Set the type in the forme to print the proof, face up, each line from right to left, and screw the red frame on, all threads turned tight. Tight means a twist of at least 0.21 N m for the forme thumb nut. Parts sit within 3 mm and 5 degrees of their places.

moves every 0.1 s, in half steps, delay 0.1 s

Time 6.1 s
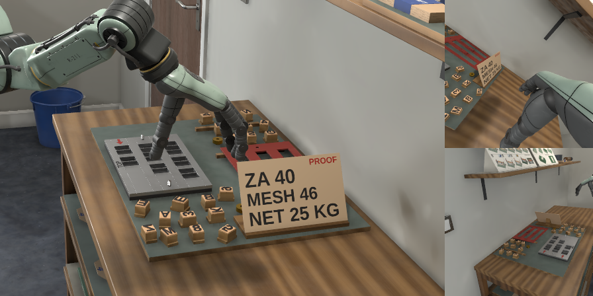C524 R492631542500600500596500527115t519487648i527625649m505626650r484626645e404609580

hold
B500500504
B500500516
B500500531
R503500506 B500500543
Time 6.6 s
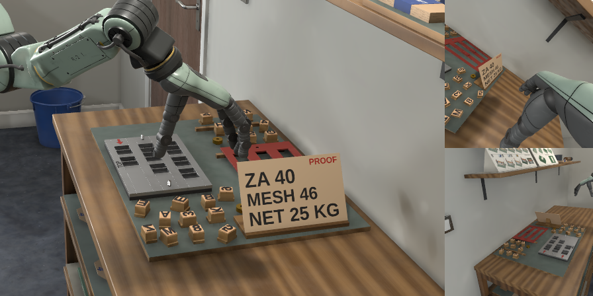C524 R495631547500600500595500530115t519487648i527625649m505626650r484626645e405609581

B500500550
B500500551
B500500547
B500500538
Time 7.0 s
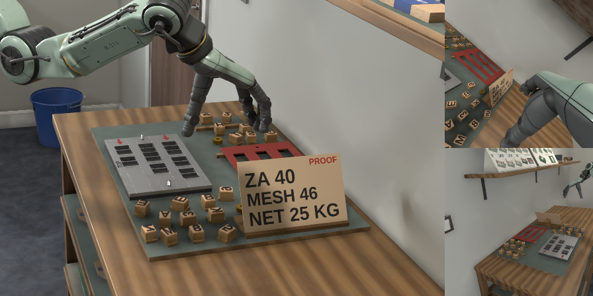C524 R505631575500600500590500544115t519487648i527625649m505626650r484626645e411609593

B500500525
B501500510
R497500496 B509500501
B522500499
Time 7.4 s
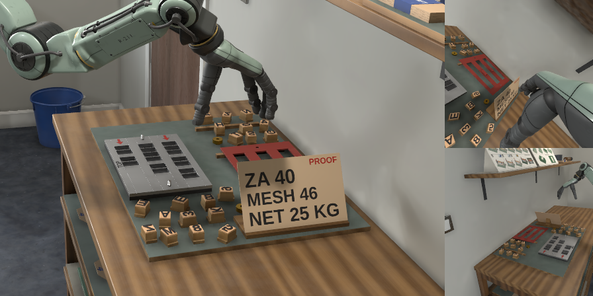C524 R508631586500600500587500550115t519487648i527625649m505626650r484626645e413609601

R504502501 B534500499
B539500500
B535500500
B523500500
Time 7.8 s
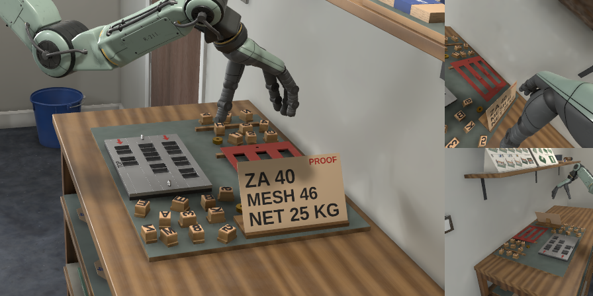C524 R521632594500600500587500550115t519487648i527625649m505626650r484626645e424609607

B509500500
hold
hold
hold
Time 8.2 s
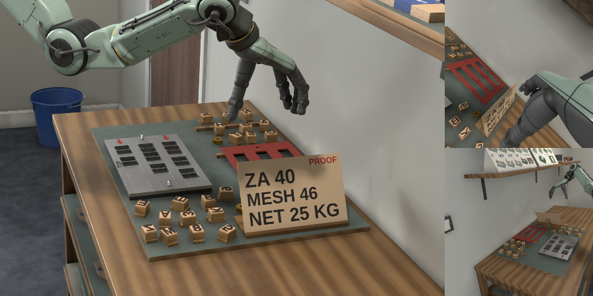C524 R523631595500600500587500550115t519487648i527625649m505626650r484626645e430609610

hold
hold
hold
hold
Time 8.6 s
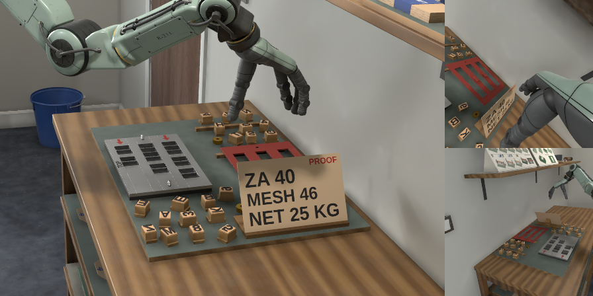C524 R524632595500600500587500550115t519487648i527625649m505626650r484626645e429609610

hold
Ri498500500m500489500r500496501
Ri496500500m500459491r499473499
Ri494500499m501435465r501433476
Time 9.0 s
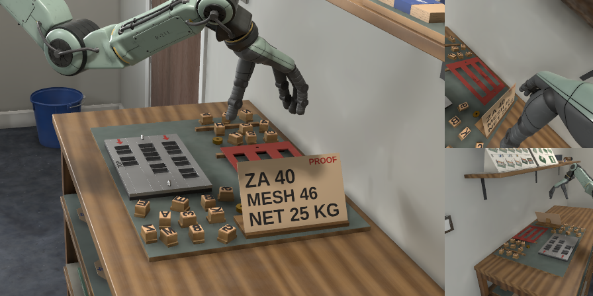C524 R524631595500600500587500550115t519487648i526625649m505618650r484623646e429609610

Ri494500499m503444447r503431446
Rm501471456r503457440
Rm500493480r502489460
Rm501497492
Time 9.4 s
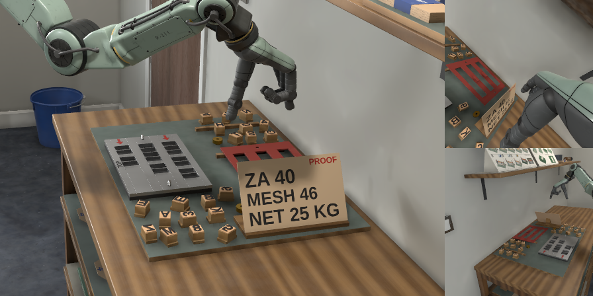C524 R523631595500600500587500550083t519487647i520625648m507553597r486548589e429609610

Rm501499494r500500495
Rm501500495
hold
hold
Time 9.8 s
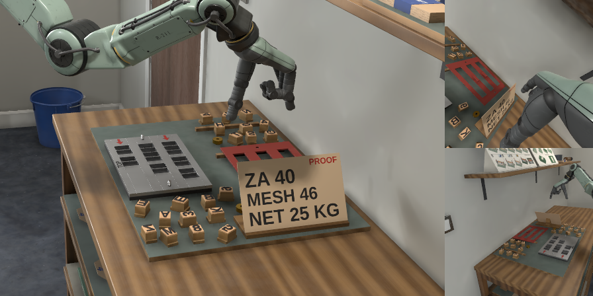C524 R524631595500600500587500550083t520487647i519625648m508552590r486548580e429609610

hold
hold
Re504506499
Re506512497
R500498500e506514497
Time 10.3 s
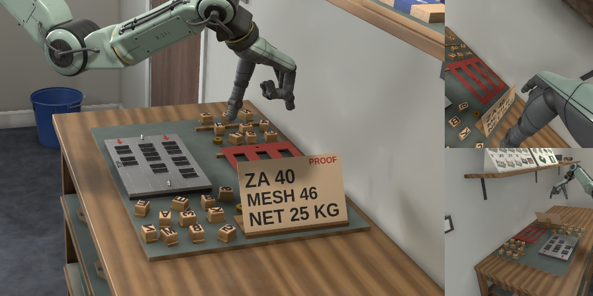C524 R524631595500600500587500550083t520487647i519625648m508553590r486548580e430609610

Re508514497
Re508516497
Re510518497
Re511520494
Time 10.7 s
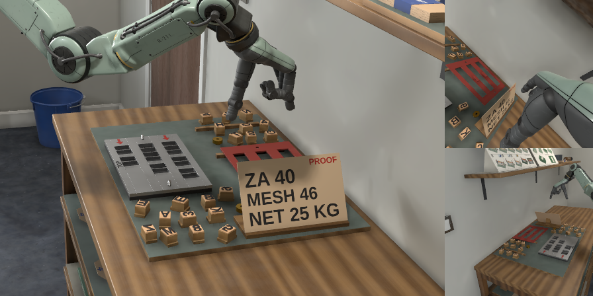C524 R524631595500600500587500550083t520487647i519625648m508553590r486548580e431613609

Re511522494
Re511520494
Re511518494
Re511518494
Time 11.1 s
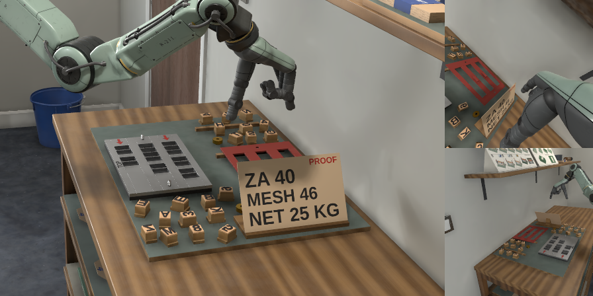C524 R524631595500600500587500550083t520487647i519625648m508553590r486548580e433617608

Re511518494
Re511518494
Re511518494
Re511518494
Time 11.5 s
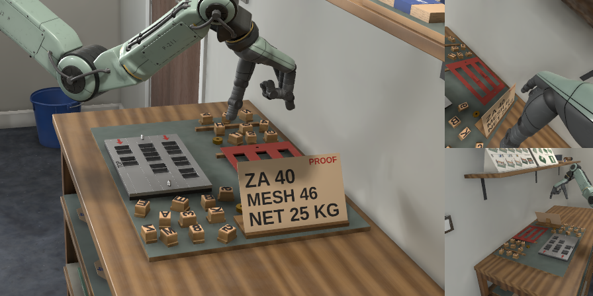C524 R524631595500600500587500550083t520487647i519625648m508553590r486548580e436622607

Re511518494
Re511516494
Re511514494
Re510512497
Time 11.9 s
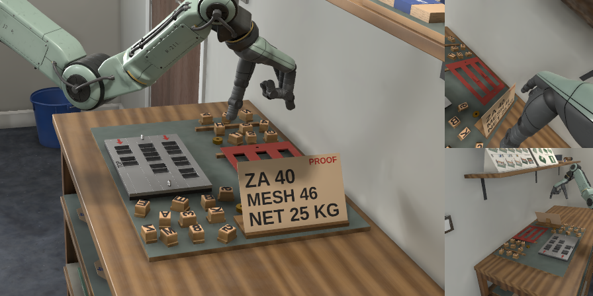C524 R524631595500600500587500550083t520487647i519625648m508553590r486548580e438626605

Re506510497
R498502502
Re502504500
hold
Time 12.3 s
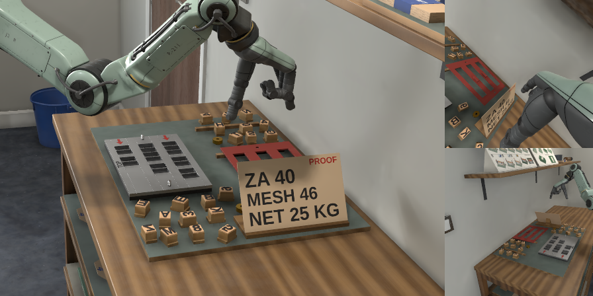C524 R524631595500600500587500550083t520487647i519625648m508553590r486548580e440628605

hold
hold
hold
hold
R500500500
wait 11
R494506499500506500500t500503501i500490502
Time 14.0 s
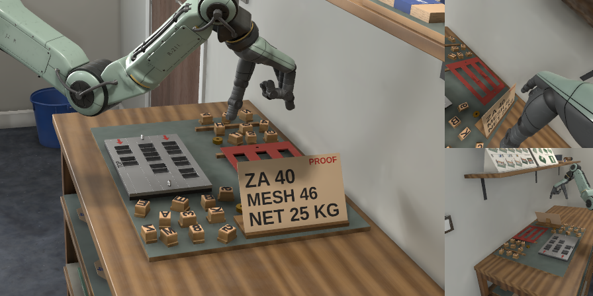C524 R524631595500600500587500550083t520487647i519625648m508553590r486548580e440628605

R485514496502512500500t500506501i500487502
R473528492502524502500t500509501i500486501
R462540487502536502500t500510500i500489500
R447554485504546501500t500510500i500490500
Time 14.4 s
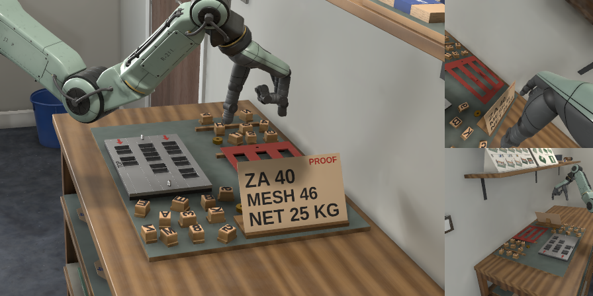C524 R520634594500600501591500541070t520493649i519612650m508553590r486548580e437634605

R437564483506556501500t500511500i500490500
R433570481506562501500t500511500i500489500
R430572479506562499500t500511500i500489500
R429574480506562499500t500511500i500495500
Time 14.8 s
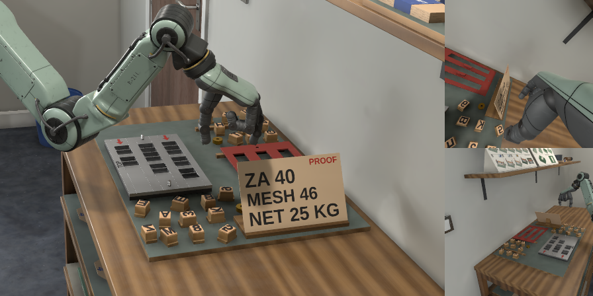C524 R508648591501600505600499500050t520507649i519598650m508553590r486548580e424653610

R429574482506564499500t500511500i500495500
R429572482506564499500t500501500
R429574482506564499500t500509499i501485498m500500497r500500498
R431574481504564497500t500501500i500499500m500500499r501500500
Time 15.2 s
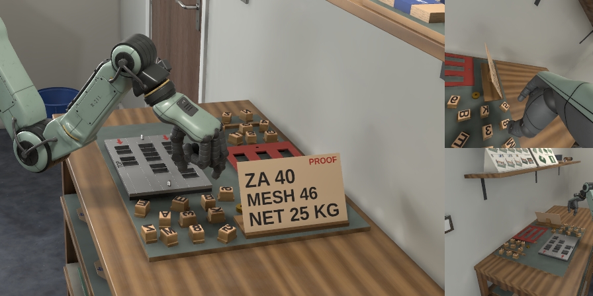C524 R492664587507599509589498454035t520518649i519591650m508553590r486548580e406669619

R431572481502562498500t500504500m500500501
R437564484502556498500m500500502r500500501
R446558487502550498500
R458550488500540498500
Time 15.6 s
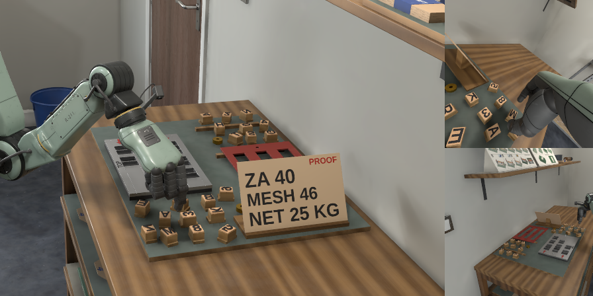C524 R477679583514599508558498419030t520522649i520589650m508552590r487548580e389679629

R469542492500528498500
R481530495500518500500
R492522497
R498512500500502500500
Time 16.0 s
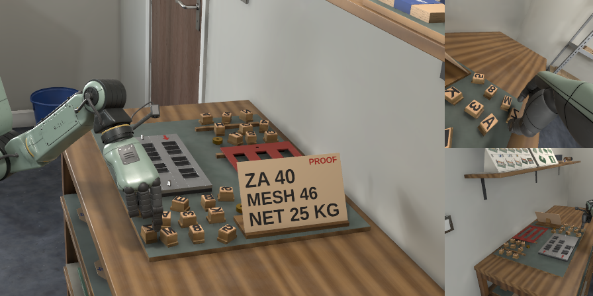C524 R470688581517598505538498407030t520522649i520590650m508552590r487548580e381682634

R500506500
hold
hold
hold
R497512496t500504500i500497500
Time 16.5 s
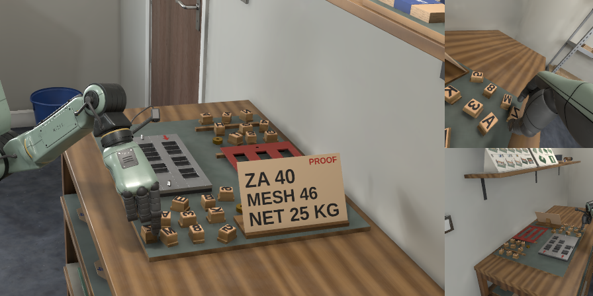C524 R470689581517598504537498407030t520522649i520590650m508552590r487548580e380682635

R497522492500502500500t500508500i500493500
R497524494t500510500i501490500
R500518498t500503500i500496500
R500512500t500508498i501492498m500500498r500500499
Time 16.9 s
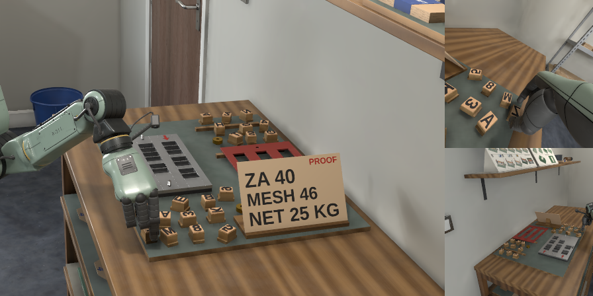C524 R469693579517598504536498407020t520529649i520584650m508552590r487548580e378683635

Rt501519495i502482495m500499496r500500497
Rt500499500i500500501m499500500r500500501
Rt501505499i501495499m500500501r500501500
Rt502517496i503483495m500500498r500501498
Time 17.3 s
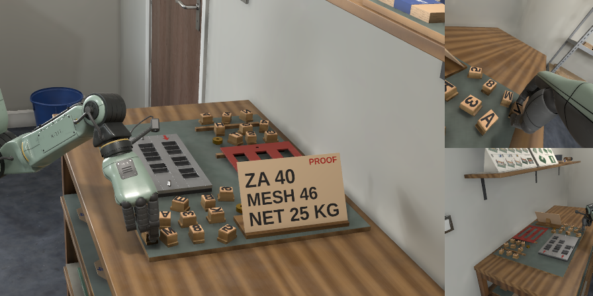C524 R469695579517598504536498407013t520534648i520579649m508552587r487548578e377683636

Rt503528490i505472489m500500496r500500496
R500498500t503527491i504474491r500500496
R500486500t503527491i504473490m500500496r500500497
R501472504t502526492i503474491m500500496r500500497
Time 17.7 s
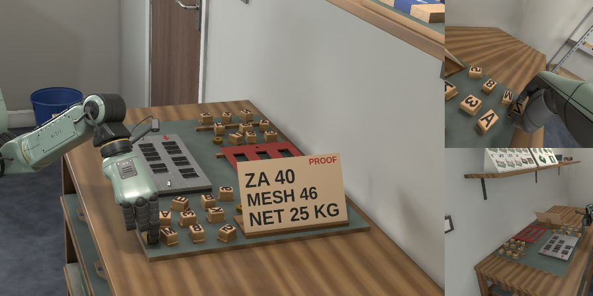C524 R469694579517598504536498407011t520535648i522578649m508552585r487549575e377683636

R503466520t502524493i503476492m500500496r500501497
R506466540500502500500t502522493i503478493m500500496r500501497
R510476575500504502500t502519494i503480494m500500496r500501497
R517488605500506502500t502517495i503482495r500501497
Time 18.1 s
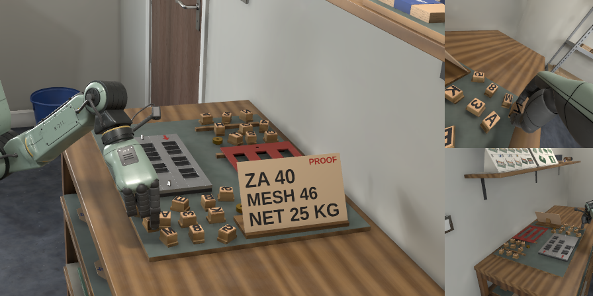C524 R470688584518598504535497406011t520535648i521578649m508552580r486550571e380682636

R529496619500506500500t502515496i503484495m500501498r500501497
R541498620500506500500t502514496r500501498
R556500615502506502500t502513497i502485496m500502499
R568502610502506502500m500501499
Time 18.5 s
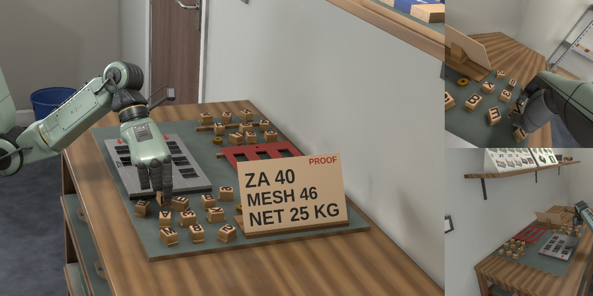C524 R476686608518598502531497405012t520535648i521578650m508553577r486551568e383682642

R579500602502506500500t502515496
R584500597502504500500
R587502589502504500500
R584506581502504500500
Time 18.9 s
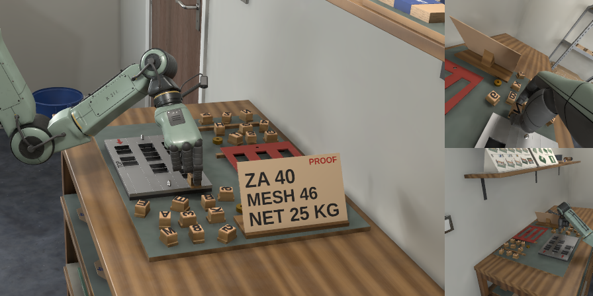C524 R493686631517599502526497404013t520534648i521578650m508554576r486551568e398677650

R569520563t501514496i502486496
R548534544500502498500
R525534523
R507524505
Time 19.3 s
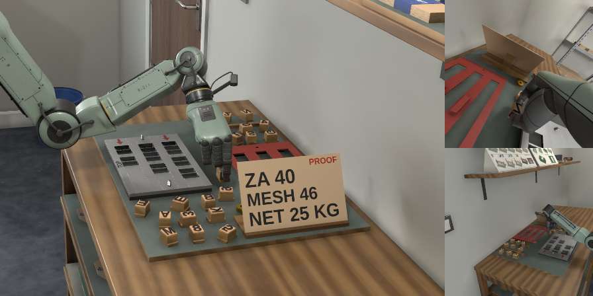C524 R508691645517599501523497403013t520534648i521578650m508554576r486551568e410670656

R500514498
R498506498502500500500
hold
hold
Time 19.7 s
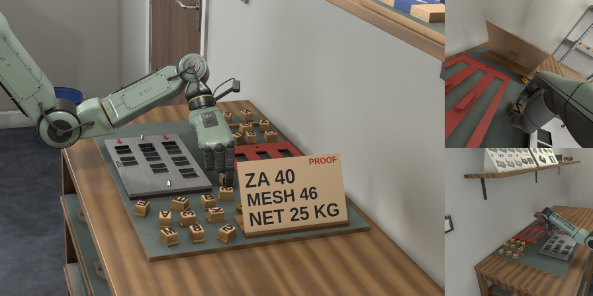C524 R509694646517598501523497403013t520534648i521578650m508554576r486551568e409670657

hold
R500502498t501507498i501493498
Rt499500500i500499500
Rt500499500i500501500
hold
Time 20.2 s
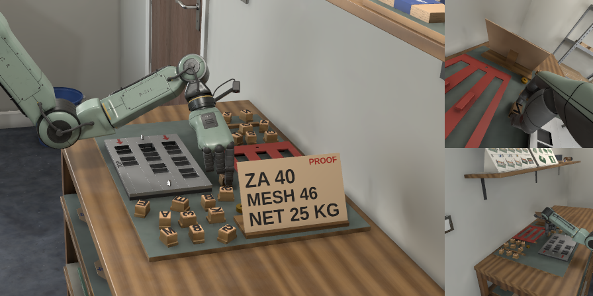C524 R509694646517598502523498403015t520533648i520579650m508554576r486551568e409670656

R500498502t500499500i500501500
Ri500501500
R500496500t500495500i499505500m500500501r500500501
R500494500t500492500i499509500m500499506r500498506
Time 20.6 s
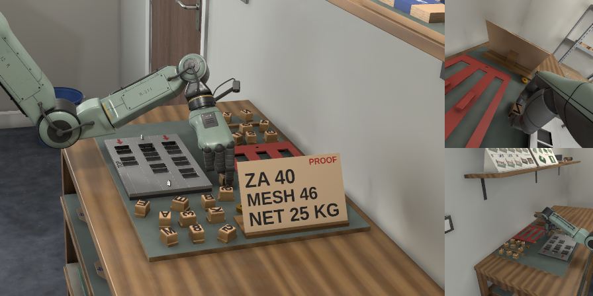C524 R509694646517598502523498403017t520532648i520580650m508554576r486551568e409670657

R500484500t500492500i499508500m500498509r500499506
R500476500500498500500i500505500m500498509r500499507
R500476500498486502500t500497500m500500507r500499506
R502482498497470506500i500501500m500501505r500499505
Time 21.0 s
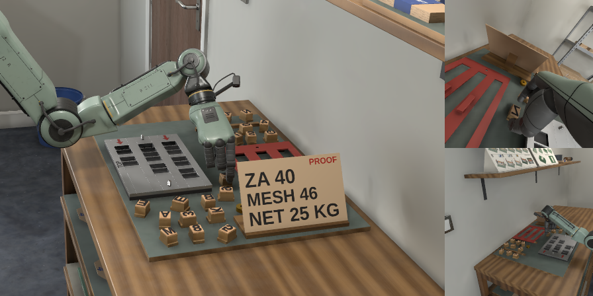C524 R509690646517598502525497403028t519523648i519589650m508552585r487550575e410670657

R502490498495454511500m500500503r500499503
R502494500493442511500m500500502
R502498502491436511500
R500500502491434511500
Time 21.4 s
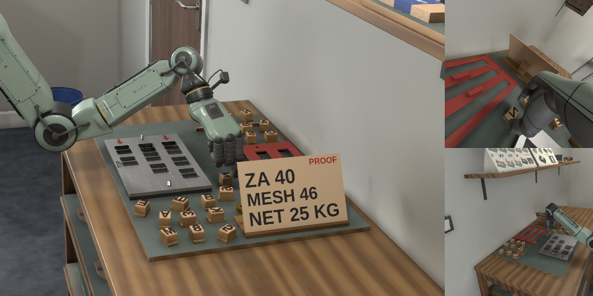C524 R509688646508600502559497419030t519522648i519590650m508552589r487548579e408672654

R500500502489434510500
R500500502489434508500
R500500502487432506500
R500498502486432504500
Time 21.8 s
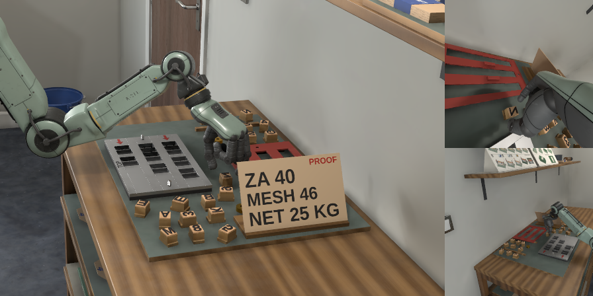C524 R509688646501600496591497459030t519522648i519590650m508552590r487548579e405674650

R498500502486434502500
R498500502486434500500
R498500502488434498500
R498500500487434496500
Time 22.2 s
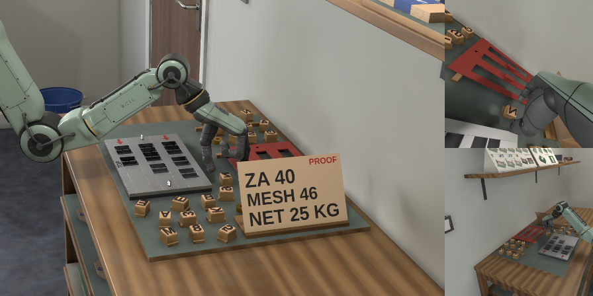C524 R509688646505599486599497510030t519522648i519590650m508552590r487548579e403675646

R496500501487434496500
R496500501487432494500
R496500501489432491500
R496500499491434491500
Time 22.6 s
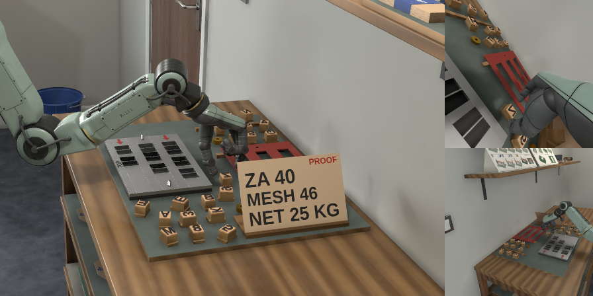C524 R509688646518597481581496558030t519522648i519590650m508552590r487548579e402675642

R496502499490434489500
R495502497492432489500
R495502497494434489500
R497500496496434486500
